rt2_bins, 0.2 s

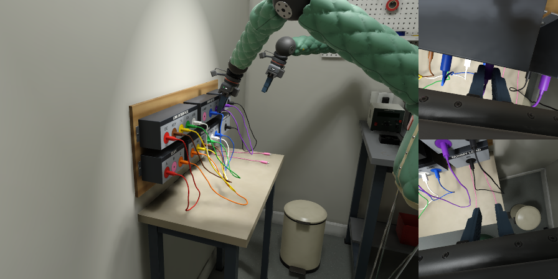R 701 -325 1112, 38 0 -93, 0 -100 0, 25. L 857 -141 1043, 36 0 -93, 0 -100 0, 14. Base. Camera 424 1116 1321, 34 -89 -30, -93 -36 1

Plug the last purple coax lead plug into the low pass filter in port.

0 129 128 127 128 128 128 197 125 128 127 128 127 128 197 128 128 128
